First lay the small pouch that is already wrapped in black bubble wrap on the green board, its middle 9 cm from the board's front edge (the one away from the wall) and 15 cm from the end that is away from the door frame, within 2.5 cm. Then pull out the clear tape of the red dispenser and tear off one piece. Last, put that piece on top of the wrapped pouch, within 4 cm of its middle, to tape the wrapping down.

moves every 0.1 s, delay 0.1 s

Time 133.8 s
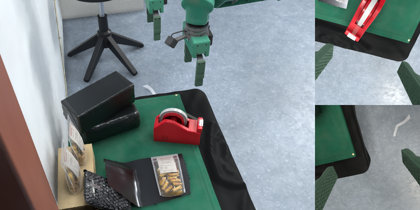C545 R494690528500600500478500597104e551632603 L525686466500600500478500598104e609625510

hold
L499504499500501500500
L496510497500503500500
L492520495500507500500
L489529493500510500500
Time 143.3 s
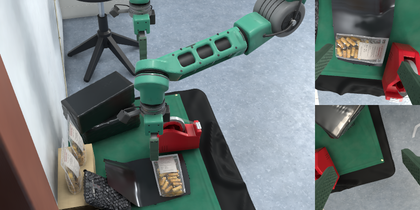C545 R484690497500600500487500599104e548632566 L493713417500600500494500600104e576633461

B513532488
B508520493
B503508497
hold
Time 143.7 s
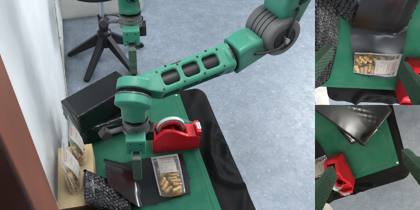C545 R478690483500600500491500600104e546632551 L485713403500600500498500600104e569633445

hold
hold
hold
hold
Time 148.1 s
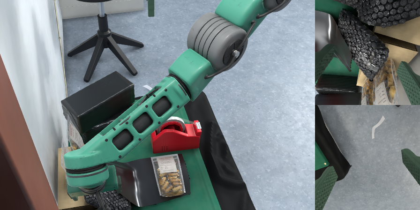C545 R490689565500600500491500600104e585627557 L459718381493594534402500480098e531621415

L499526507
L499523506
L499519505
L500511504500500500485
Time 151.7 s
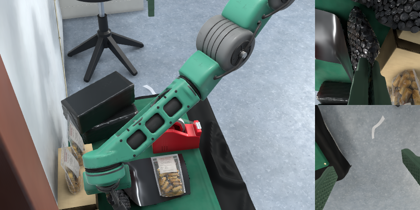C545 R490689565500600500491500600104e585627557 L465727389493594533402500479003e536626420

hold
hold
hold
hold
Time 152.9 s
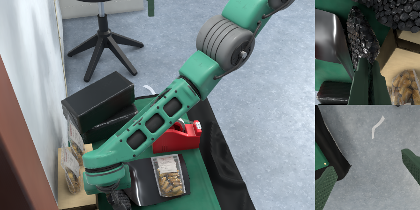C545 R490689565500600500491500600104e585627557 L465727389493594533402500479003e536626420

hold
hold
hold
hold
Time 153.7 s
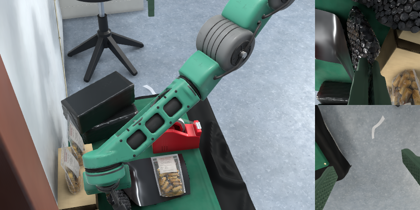C545 R490689565500600500491500600104e585627557 L465727389493594533402500479003e536626420

hold
hold
hold
L501490499500501499500
L503479499500502499500
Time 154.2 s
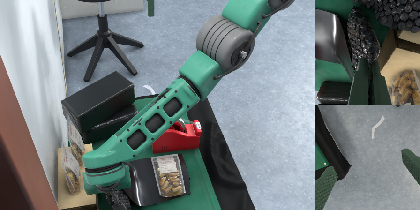C545 R490689565500600500491500600104e585627557 L465727389493594533402500479003e536626420

L505467499501503498500e510501508
L509459500501504497500
L510455501500507497500
L511456503498510498500
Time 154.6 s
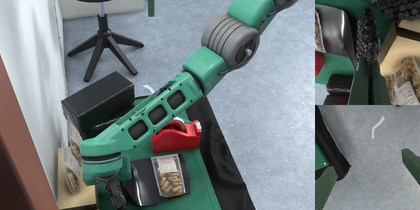C545 R490690565500600500491500600104e585628557 L468715388497594534401503483003e540626423

L512460506497515499500
L512467509496518500500
L513470510495520500500
L513471509495520500500
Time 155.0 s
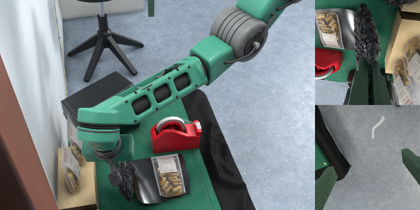C545 R490689565500600500491500600104e585628557 L472698391504596529400503503003e545625428

L511473510496520501500
L510476512496520501500
L508484517497520500500
L505492521498520500500
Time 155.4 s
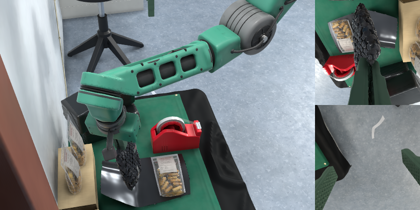C545 R490689565500600500491500600104e585628557 L477687395509598520405503531003e551624434

L503497525498520500500
Re500499500 L502499526498520500500e510506509
L502500526499520500500
L502500525499520500500
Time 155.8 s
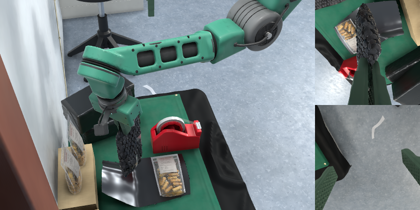C545 R490689565500600500491500600104e585627557 L479684405514598512418504557003e555625438

L502499525498520500500
L502500526498519501500
L501500526499519501500
L501500525499520500500
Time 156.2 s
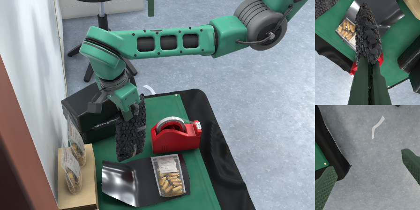C545 R490689565500600500491500600104e585627557 L479684416515599505438506578003e560626441

L501499525498520500500
L501499525498519500500
L501499526499519500500
L502499526499520500500
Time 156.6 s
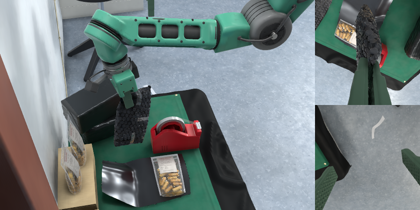C545 R490689565500600500491500600104e585627557 L480684426516599498462508592003e563627442

L501499526498520501500
L501500525498520501500
L503500523496519500500
L506500521494519500500
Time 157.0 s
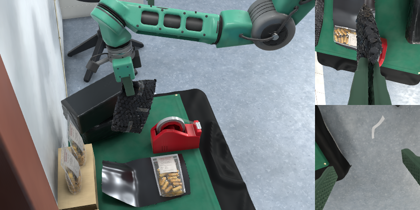C545 R490689565500600500491500600104e585627557 L480684437513599491490511599003e566628442

L507500520494519500500
L507500520493519499500
L507499519493518500500
L507500519493518500500
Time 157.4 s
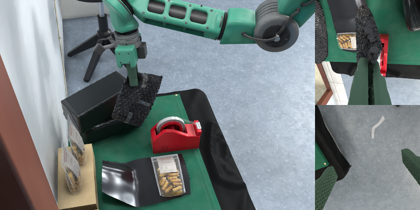C545 R491689565500600500491500600104e585627557 L483684446509597478518520596003e569628441

L507500520493518500500
L506500520492518500500
L506500520492519500500
L507500520493518501500
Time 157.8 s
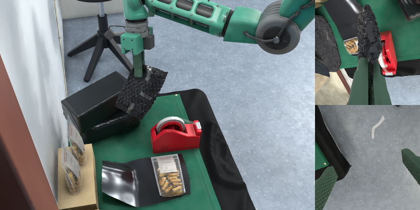C545 R490689565500600500491500600104e585627557 L486684454502594466542530585003e572628439

L508501518492518503500
L509503516492517504500
L510505516492517506500
L509505516492516507500
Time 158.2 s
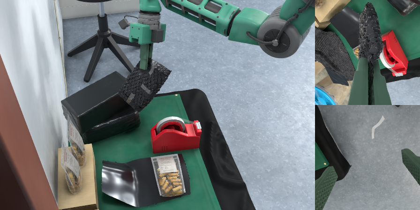C545 R490689565500600500491500600104e585627557 L489684462488589456561541567003e574629436

L510505517491516507500
L510504517491516507500
L509504517492516507500
L508503516493515506500
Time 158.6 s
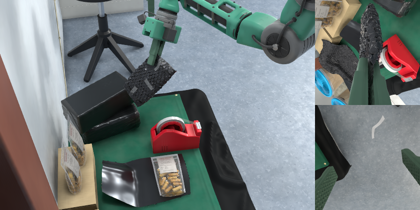C545 R490689565500600500491500600104e585627557 L493686469468581450570555545003e575629430

L506503512494512504500
L504502508496508503500
L502501504
hold
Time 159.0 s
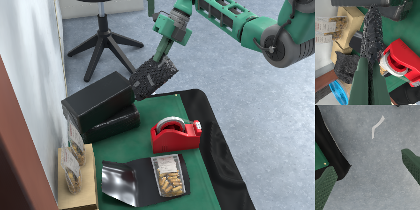C545 R490689565500600500491500600104e585627557 L495687474454574450572564527003e574629426

L500500500500500500500
hold
hold
hold
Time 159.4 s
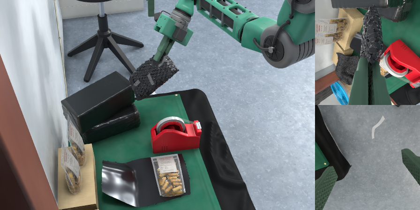C545 R490689565500600500491500600104e585627557 L496687475453573451572564526003e574629426

hold
hold
hold
hold
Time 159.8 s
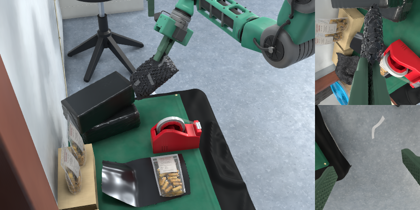C545 R490689565500600500491500600104e585627557 L496687475453573451572564527003e574629426

hold
hold
hold
L507503501499501502500
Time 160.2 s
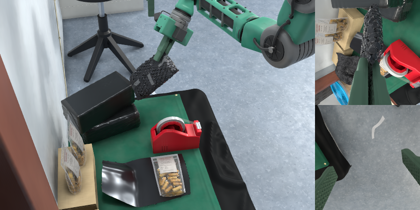C545 R490689565500600500491500600104e585627557 L496687475453573451572564527003e574629426

L516506502498501503500
L525511503497502505500
L528517504497503506500
L520530503497502506500
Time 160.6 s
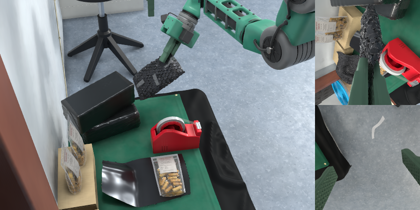C545 R490689565500600500491500600104e585627557 L502690476449570450570568524003e573629423

L508541502498501505500
L500546501499501504500
L498546501499502503500
L498545500499502503500
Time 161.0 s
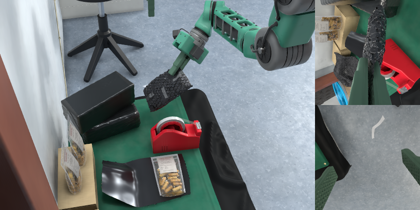C545 R490689565500600500491500600104e585627557 L507705477443564448564574520003e570631425

L498543500499502502500
L498539500499501501500
L498535500
L503532501
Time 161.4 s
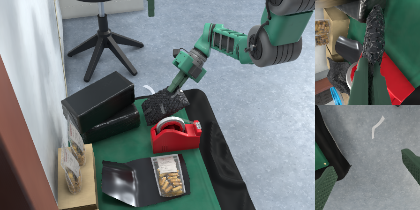C545 R490689565500600500491500600104e585627557 L506723476439560448562577516003e567635433

L508528502
L513525503
L514523503
L512522503
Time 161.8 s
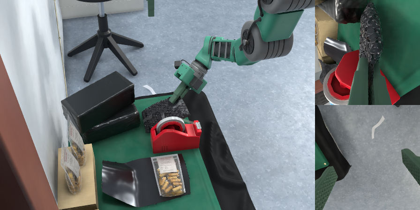C545 R490689565500600500491500600104e585627557 L508736477439560448562577516003e565637440

L509521502501500500500
L506518501
L503515500
L501509500
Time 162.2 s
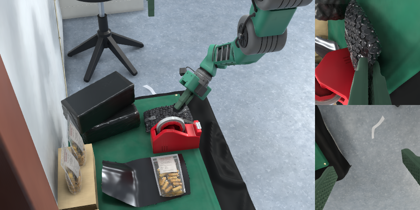C545 R490689565500600500491500600104e585627557 L512745478439560448562577517003e563637447

hold
hold
hold
hold
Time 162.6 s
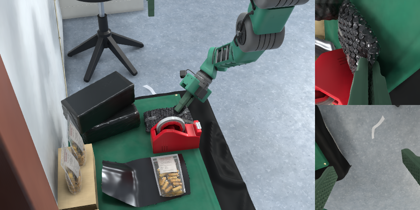C545 R490689565500600500491500600104e585627557 L513747478439560449562577517003e563638449

hold
hold
L498501499
L496501498
L495502498
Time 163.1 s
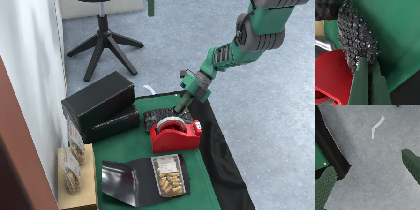C545 R490689565500600500491500600104e585627557 L512747478439560449562577517003e563638449

L495501499500500500530
L497501499
hold
L500500499
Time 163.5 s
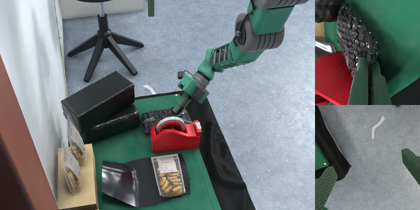C545 R490689565500600500491500600104e585627557 L511748478439560449562577517003e563638450

hold
hold
hold
hold
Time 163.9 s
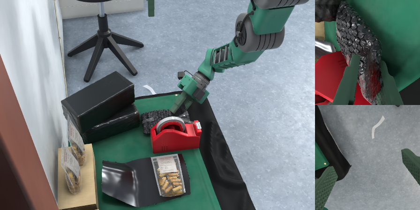C545 R490689565500600500491500600104e585627557 L511747477439560449562577517027e563638449

hold
hold
L501500501
L506497505
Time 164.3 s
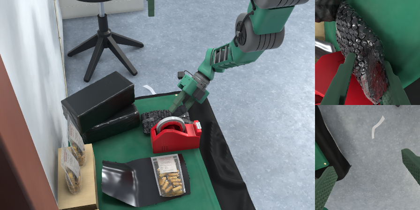C545 R490689565500600500491500600104e585627557 L511747477439560449562577517036e563638449

L511494510
L516491514501499500500
L517489514502498499512
L512485510505494499500
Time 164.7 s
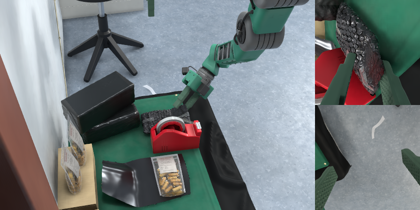C545 R490689565500600500491500600104e585627557 L516745482440561449562576518036e563637450

L506482504507490498500
L502479501510487497500
L501478500511486497500
L501478500511485498500
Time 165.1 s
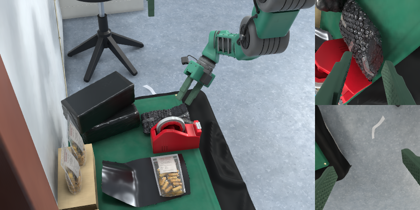C545 R490689565500600500491500600104e585627557 L518737484449569449561571536048e564636443

L502479500511485498500
L503482497511485497500
L504486491511485497500
L505490484511485497500
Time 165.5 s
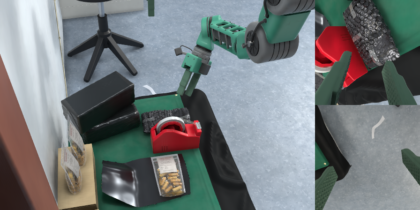C545 R490689565500600500491500600104e585627557 L519728483463580452553561560048e566634435

L506493480511485498500
L507494479511486498500
L507494480511486497500
Re500499500 L507494481512485497500e522493476
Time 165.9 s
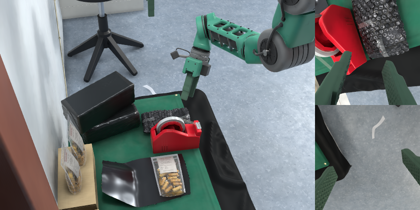C545 R490689565500600500491500600104e585627557 L522725475476588459540547579048e572631424

L507494481511485498500
L507494480511486498500
L507494481511486497500
L507494481511486497500
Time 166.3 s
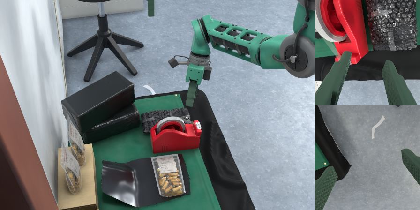C545 R490689565500600500491500600104e585627557 L525722467487595471522531592048e583627415

L506493481512485498500
L506493481512485498500
L506493482511486497500
L506493483511486497500
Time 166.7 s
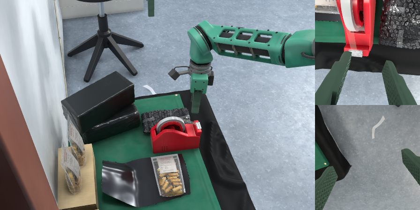C545 R490689565500600500491500600104e585627557 L528720459496599486503514599048e598621414

L505493485510487498500
L504495488507490499500
L502497492504494500500
L500498496502497500500
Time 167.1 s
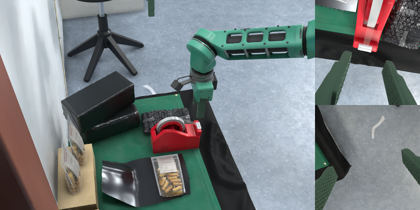C545 R491689565500600500491500600104e585627557 L530717454500600499486501599048e611616425

Le506509503
Le504509500
hold
L500500500
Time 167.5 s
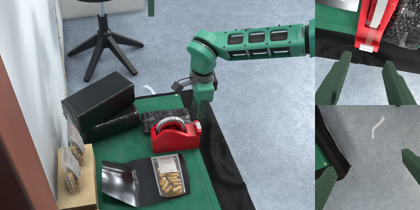C545 R490689565500600500491500600104e585627557 L530717453500600500485500599048e613616427

hold
L497503499500500500476
L492508499
L487513499
Re500499500 L483516499e487518512
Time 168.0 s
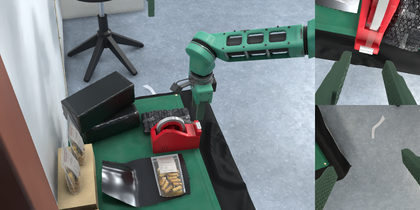C545 R491689565500600500491500600104e585627557 L529718452500600500485500599048e612617428

L484516498
L490514499
L496512499
L498511499
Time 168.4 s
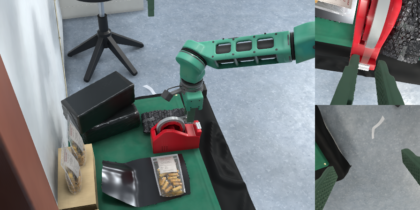C545 R490689565500600500491500600104e585627557 L523725452500600500485500599024e607623432

L499508499500499500500
L499504500
hold
hold
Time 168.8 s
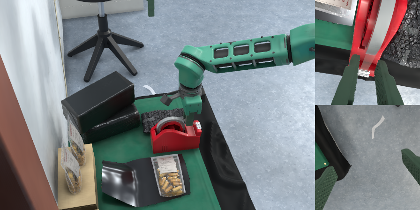C545 R490689565500600500491500600104e585627557 L522728452500600500484500599024e606625433

L500500500500500500476
hold
hold
hold
hold
